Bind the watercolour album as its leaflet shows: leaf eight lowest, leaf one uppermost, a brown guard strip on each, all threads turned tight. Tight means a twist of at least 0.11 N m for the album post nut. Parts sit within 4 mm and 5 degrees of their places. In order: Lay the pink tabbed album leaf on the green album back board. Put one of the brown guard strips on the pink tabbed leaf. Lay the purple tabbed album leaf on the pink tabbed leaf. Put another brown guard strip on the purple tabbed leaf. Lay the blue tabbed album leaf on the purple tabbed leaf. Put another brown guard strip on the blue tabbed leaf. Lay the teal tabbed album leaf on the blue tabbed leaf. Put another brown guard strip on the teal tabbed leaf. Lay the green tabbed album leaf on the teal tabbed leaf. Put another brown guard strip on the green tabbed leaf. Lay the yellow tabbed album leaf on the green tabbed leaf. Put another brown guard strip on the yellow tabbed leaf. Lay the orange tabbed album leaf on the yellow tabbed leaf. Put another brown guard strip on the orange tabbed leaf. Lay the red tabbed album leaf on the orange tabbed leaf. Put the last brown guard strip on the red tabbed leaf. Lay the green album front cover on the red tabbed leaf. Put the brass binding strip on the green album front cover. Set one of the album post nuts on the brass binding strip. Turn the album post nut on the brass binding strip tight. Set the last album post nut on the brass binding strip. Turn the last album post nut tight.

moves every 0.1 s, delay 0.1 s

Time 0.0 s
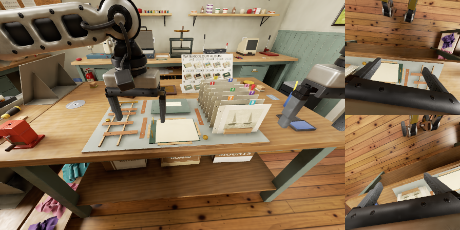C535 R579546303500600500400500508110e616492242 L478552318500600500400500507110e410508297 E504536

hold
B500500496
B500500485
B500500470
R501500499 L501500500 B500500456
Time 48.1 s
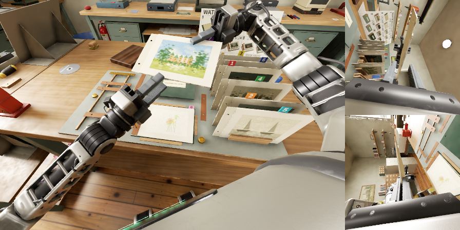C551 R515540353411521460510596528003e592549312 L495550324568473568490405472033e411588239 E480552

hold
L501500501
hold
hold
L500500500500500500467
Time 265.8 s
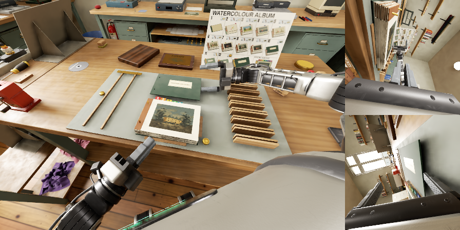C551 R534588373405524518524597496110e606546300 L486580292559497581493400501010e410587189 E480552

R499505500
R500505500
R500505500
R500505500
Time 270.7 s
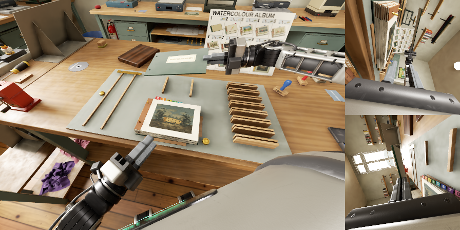C551 R531557361405517526519598505003e618530286 L486580292559497581493400501030e410587189 E480552

R505481455511504505500 L500498501
R504482457510503505500e512477463 L501490508503502500500
R504483460509503504500 L503480517507504500500
R504485466508503504500 L504471527510506499500
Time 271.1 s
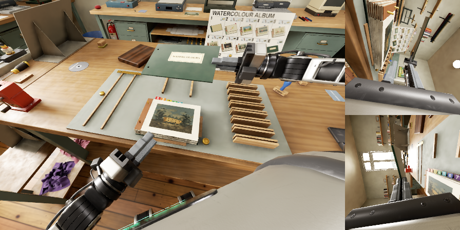C551 R533549340407506535514597520003e624519269 L486574297562491578493400494030e408588196 E480552

R503488471507503504500 L505463532512508499500
R502491478506502503500 L507461535513508499500
R501493484504501502500 L509462535512507499500
R501495491 L515467534510506500500
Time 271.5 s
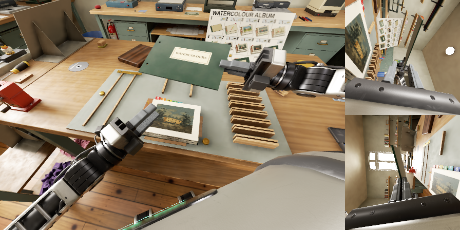C551 R534545332408500539511596526003e625516258 L490559311570478568490403478030e402586222 E480552

R500498497501500501500 L521475532506504500500
L523483528503502500500
L522489522501500500500
L518493516
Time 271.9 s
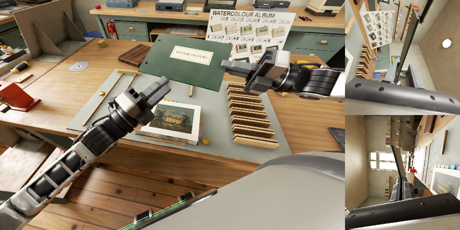C551 R534545331408500539511596527003e625516257 L500551324572473564489404473030e408585241 E480552

L513495511
L506498506
hold
L500500500
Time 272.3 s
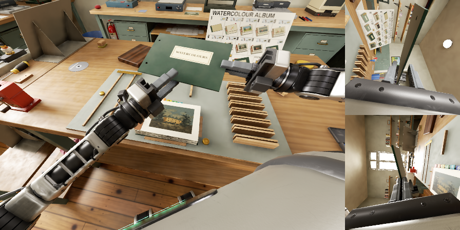C551 R534545331408500539511596527003e625516257 L503550326572473564489404473030e411586245 E480552

hold
hold
hold
L500500500500500500470
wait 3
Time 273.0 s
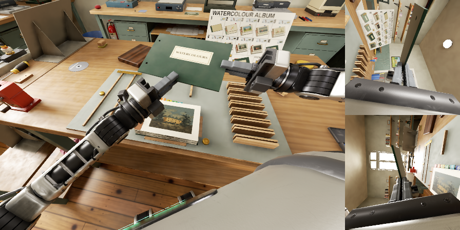C551 R534545331408500539511596527003e625516257 L503550326572473564489404473003e412586245 E480552

hold
hold
R500500500500500500527
hold
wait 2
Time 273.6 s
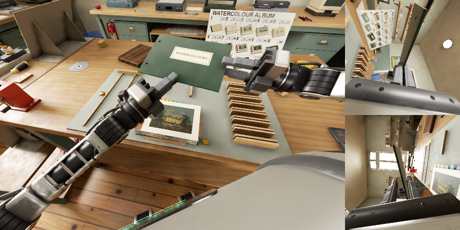C551 R534545331408500539511596527030e625516257 L503550326572474564489404473003e411586245 E480552

R506500497
R517500493
R528501489501499500500
R535501485502496499500
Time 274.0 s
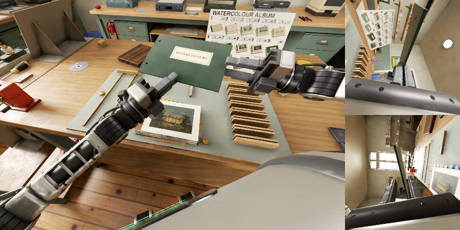C551 R541545328408500538511595528030e624513252 L503550326572474564489404473003e411585245 E480552

R528503485503492498500 L499502498
R511505490505488497500 L498506495498499500500
R499506494506485496500 L496511492496497500500
R496506496507484495500 L495515490495497500500
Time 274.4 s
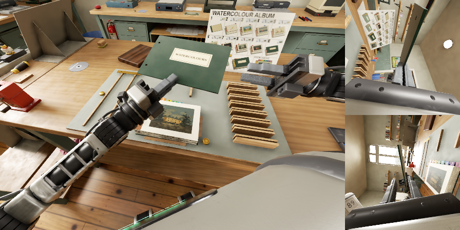C551 R548547324403501525510593534030e624510252 L502552325571476566490404475003e412587242 E480552

R496506495508484495500 L494518488495497500500
R496506495507485495500 L494520486494496500500
R497507495507485494500 L493522484493495500500
R499508495508485493500 L493523483493495500500
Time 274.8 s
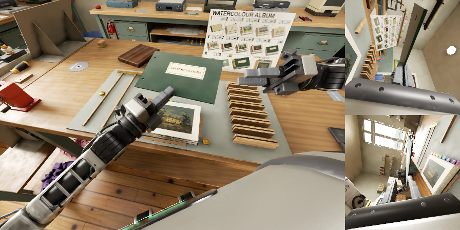C551 R546549321400508502508588547030e624514261 L499560319567482572491402484003e413592230 E480552

R500509496507486492500 L493524484493496500500
R500509496507486492500 L493523484493496500500
R500509496508487491500 L493522485494496500500
R501510496508487490500 L495522487495496500500
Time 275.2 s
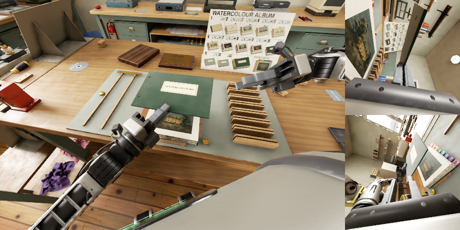C551 R546553319404521482506581558030e624517267 L496571312562491578492400495003e415594216 E480552

R502510496507488489500 L496521491496497501500
R502509496507489488500 L497520494497498500500
R502508497508490488500 L498518496
R503508497508490487500 L499516498499499500500
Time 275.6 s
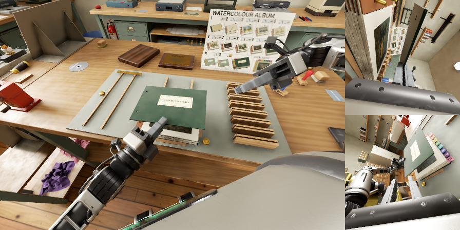C551 R547558318415542468509571570030e623519271 L494581308559496581493400500003e417595208 E480552

R504508497507491487500 L500514499
R504508498507492487500 L500512499
R505508498508492486500 L500510500
R507507499508492485500 L500508500
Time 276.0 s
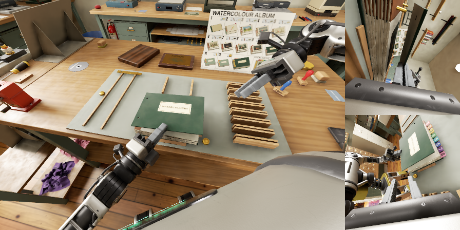C551 R549561317431562463513560579030e622520274 L494587307558497581493400501003e419595206 E480552

R509507500508493486500 L500505500
R510507500509494486500
R512506500509494486500
R513506501509494486500
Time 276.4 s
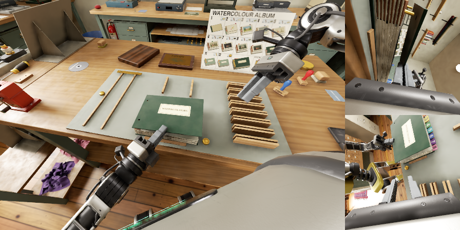C551 R554564316451580467516546587030e622521276 L494588308558497581493400501003e419595205 E480552

R513506503509495486500
R514505503510496485500
R515503503510497485500
R516502504511497486500
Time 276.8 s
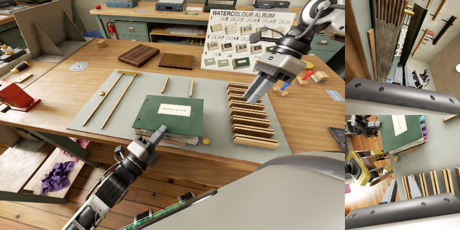C551 R559566318469592476519531593030e622521276 L494588307558497581493400501003e419595205 E480552

R517502505511497487500
R516502505510498488500
R514501505509499489500
R512500504508499491500e502500495
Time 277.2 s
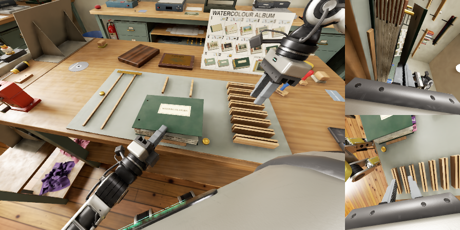C551 R566567320489599490520512597030e622519274 L494588308558497581493400501003e419595205 E480552

R510500503507499493500
R508500503505500494500
R505500502503500496500
hold
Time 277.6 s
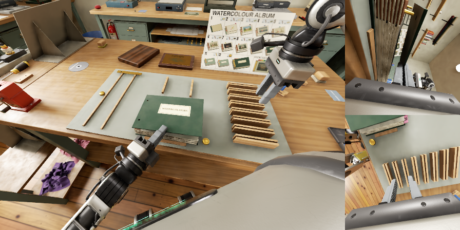C551 R570567321500600499520501598030e623519272 L494588308558497581493400501003e419595205 E480552

hold
hold
L500501501
L500502502
L499502502501500500500
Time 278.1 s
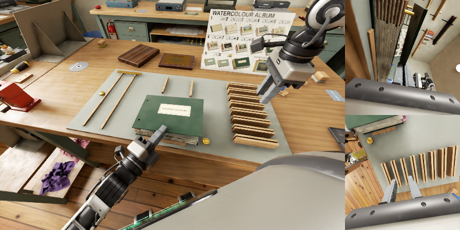C551 R571567321500600500519500598030e623519272 L494589308558497581493400501003e419595205 E480552

L499502502
L499503502
L500503501
L500503500
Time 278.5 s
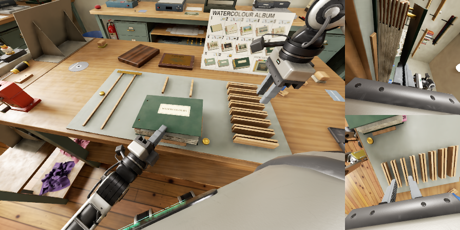C551 R571567321500600500519500598030e623519272 L494590309558497581493400501003e419596206 E480552

L500503500
hold
hold
hold
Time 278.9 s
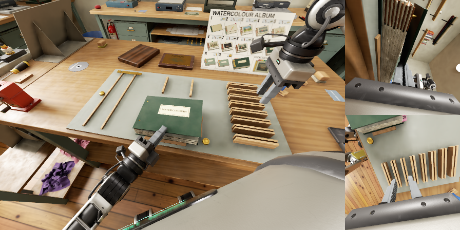C551 R571567321500600500519500598030e623519272 L494591309558497581493400501003e419596206 E480552

L500499500501500500510
L500499500501500500507
hold
hold
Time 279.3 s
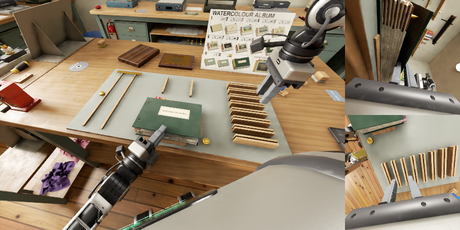C551 R571567321500600500519500598030e623519272 L494591309558496581493400500010e419596206 E480552

R497501499 L496501494
R492502498 L489501485
R487502497 L485492481
R484502497 L487476484499500500500
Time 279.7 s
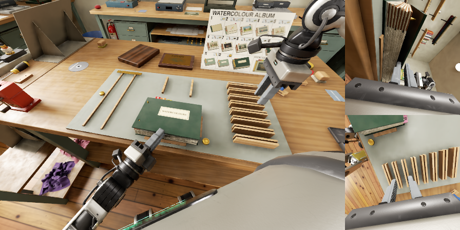C551 R566568320500600500519500598030e622521275 L489588303558496581493400500010e416593200 E480552

R480504497 L486470497496501502500
R477505497 L480477516490502505500e463485534
R474505496 L475487530486502506500e458478549
R473504496 L474495534484502507500
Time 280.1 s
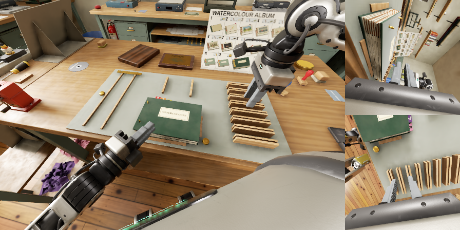C551 R557570319500600500519500598030e619526284 L482579308560510580499401513010e401586212 E480552

R473504496 L472500534483502507500
R473505495 L471500534483502507500
R474505495 L470500534483502508500
R475504496 L470499534483502508500e483457538
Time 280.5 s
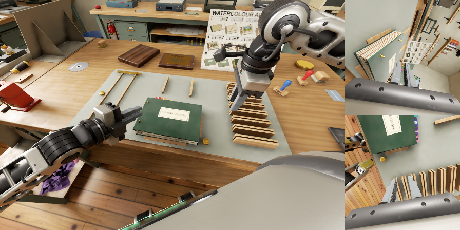C551 R546572317500600500519500598030e612534296 L469580324559537572511408538010e386566233 E480552

R477504496 L470498533483502507500
R479504496 L472498530483501507500
R481503497 L473499525483500508500
R483503498e485504514 L474500520483500508500
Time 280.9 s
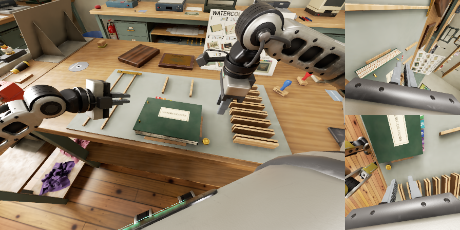C551 R536573315500600500519500598030e604540304 L456579337554561558522423560010e384553247 E480552

R486503497e488500511 L475500514484499508500
R488502497e491499509 L476501508484497509500
R489502498e491498508 L478502501485496510500
R490502499e492498507 L479502496486495511500
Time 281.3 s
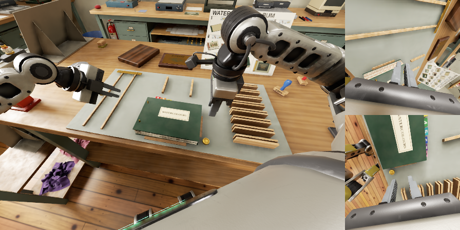C551 R530574314500600500519500598030e599539309 L445580341543580542529444578010e386545255 E480552

R494501499e495499504 L480503492486494511500
R498500499e499499501 L480503490486493511500
L481503489486493511500
L481503489486494511500
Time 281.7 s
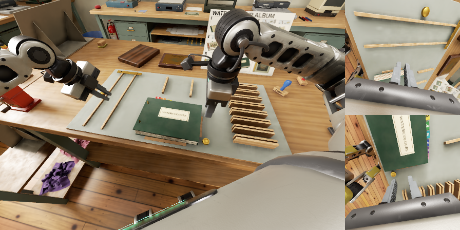C551 R529575314500600500519500598030e598539310 L436581337525593527528467590010e388539260 E480552

L482502488487494511500
L483501489487494510500
L484501490488495509500
L487502491490496508500
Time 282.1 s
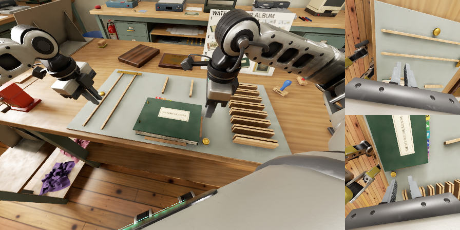C551 R529575314500600500519500598030e598539310 L429582332508599509523489597010e390535264 E480552

L489501493492496507500
L491500495494497505500
L495500497497498503500
L498501498
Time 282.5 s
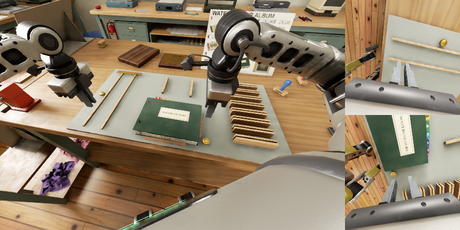C551 R529575314500600500519500598030e598539310 L425582329500600500519500598010e392534265 E480552

hold
L500500500
hold
B500500498
B500500492
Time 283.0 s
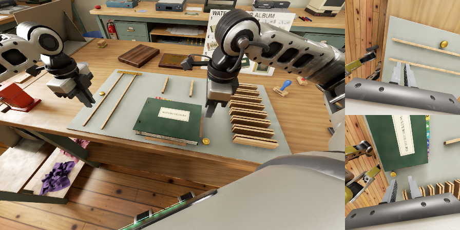C551 R529575314500600500519500598030e598539310 L425582329500600501519500598010e392534265 E480552

B500500484
B500500475
B500500467
L501500501499501500500 B500500459
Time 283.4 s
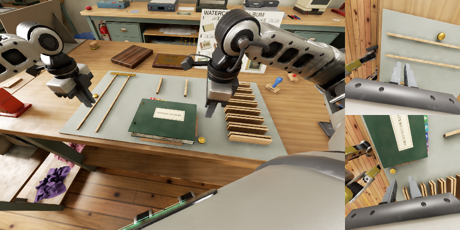C551 R529575314500600500519500598030e598539310 L425582329500600501519499598010e392534265 E480552

R501500500 B500500452
L501500500500500500500 B500500445
B500500439
B500500434
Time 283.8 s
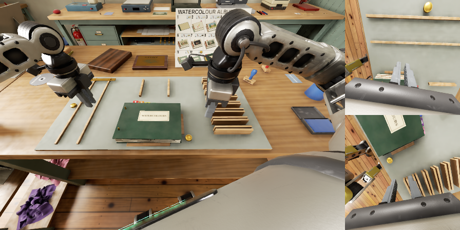C551 R529575314500600500519500598030e598539310 L425582330500600500519500598010e392534266 E480552

B500500429
B500500425
L501500501 B500500423
B500500421
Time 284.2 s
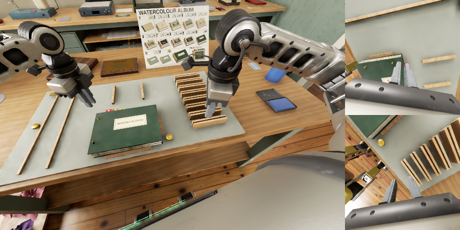C551 R529575314500600500519500598030e595539313 L425583330500600500519500598010e391534262 E480552

L500500500 B500500420
B500500420
B500500421
B500500423
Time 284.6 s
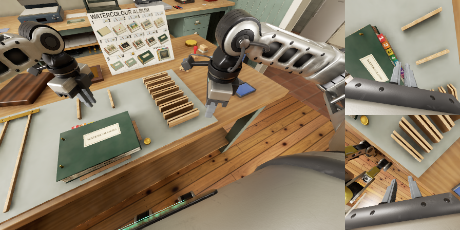C551 R529575314500600500519500598030e598539310 L425583330500600500519500598010e392534266 E480552

B500500425
B500500429
B500500433
R500500500 B500500438
